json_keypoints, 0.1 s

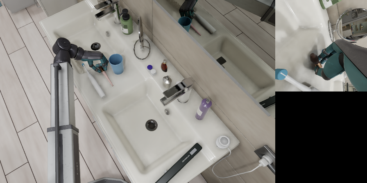R 765 22 17, -37 -35 -86, 59 -80 7, 16, tips 15 31 122, 24 62 123, 6 61 123, -9 32 78, -19 32 70. Camera 166 -280 985, 44 10 -89, 10 -99 -6
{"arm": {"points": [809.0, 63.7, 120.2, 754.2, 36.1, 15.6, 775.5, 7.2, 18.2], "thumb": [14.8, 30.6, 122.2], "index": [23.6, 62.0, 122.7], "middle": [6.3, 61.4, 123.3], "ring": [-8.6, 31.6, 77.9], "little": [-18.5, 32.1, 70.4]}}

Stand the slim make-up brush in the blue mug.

{"arm": {"points": [809.0, 63.7, 119.5, 758.8, 29.8, 15.5, 770.6, 13.8, 16.9], "thumb": [14.8, 30.6, 121.2], "index": [23.6, 58.6, 122.4], "middle": [6.3, 60.4, 123.3], "ring": [-8.7, 31.6, 77.4], "little": [-17.4, 32.7, 70.3]}}
